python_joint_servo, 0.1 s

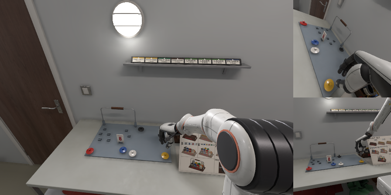R joints 0 12 119 42 29 -82, 609 87 118, 0 0 -100, 84 54 -1, 20, tips 22 46 177, 33 87 178, 9 87 178, -14 57 94, -30 56 84. Torso joints 572. Base. Camera 32 164 785, 87 7 -49, 8 -100 0
arm.servo_j([0.006, 0.212, 2.074, 0.737, 0.509, -1.424])
arm.gripper.move(0.020)
arm.move_thumb(0.022, 0.046, 0.177)
arm.move_index(0.033, 0.087, 0.178)
arm.move_middle(0.009, 0.087, 0.178)
arm.move_ring(-0.014, 0.057, 0.094)
arm.move_little(-0.030, 0.056, 0.084)
torso.move(0.572)
base.move(0.000, 0.000, 0.000)

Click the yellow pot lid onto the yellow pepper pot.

arm.servo_j([0.007, 0.213, 2.127, 0.837, 0.475, -1.516])
arm.move_index(0.034, 0.088, 0.178)
arm.move_middle(0.009, 0.088, 0.178)
arm.move_ring(-0.014, 0.057, 0.093)
